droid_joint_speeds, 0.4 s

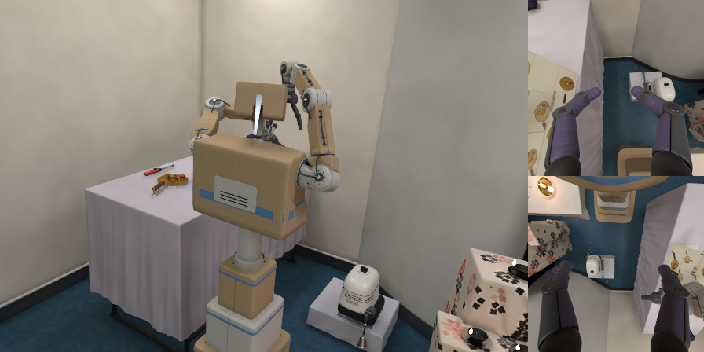R joints 160 -18 -131 49 15 105 156, 289 33 1420, -1 0 -100, 0 100 0, 126, tips 0 -74 146, 0 74 147. L joints 119 31 -104 104 -71 -22 -109, 566 222 1210, 74 0 -67, 0 -100 0, 45, tips 0 31 146, 0 -31 147. Torso joints 600. Base. Camera -1202 -774 1765, 81 49 -33, 53 -84 6

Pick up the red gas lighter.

[0.01, 0.01, 0.01, 0.02, 0.00, -0.01, 0.01, 0.00, 0.000, 0.000, 0.000, 0.000, 0.000, 0.000, 0.01, 0.00, 0.00, 0.02, -0.01, 0.00, 0.02, 0.64, 0.000, 0.000, 0.000, 0.000, 0.000, 0.000, 0.000, -0.114, 0.065, 0.000]
